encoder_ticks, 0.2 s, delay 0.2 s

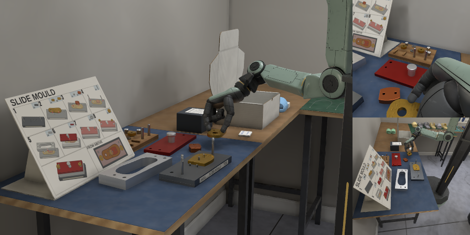R joints -9 -8 103 44 -76 -25, 404 235 71, -34 40 -85, 76 65 0, 21, tips 19 27 148, 20 80 150, 8 54 76, -13 52 67. Torso joints 779. Base. Camera -1077 1223 545, 85 -47 -24, -49 -87 0
1945,1956,3217,2547,1181,1768,21,19,27,148,20,80,150,8,54,76,-13,52,67,779,0,0,2048

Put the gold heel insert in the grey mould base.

1743,1922,3290,2452,1305,1986,6,21,48,143,24,59,143,8,54,76,-13,52,67,780,0,0,2048
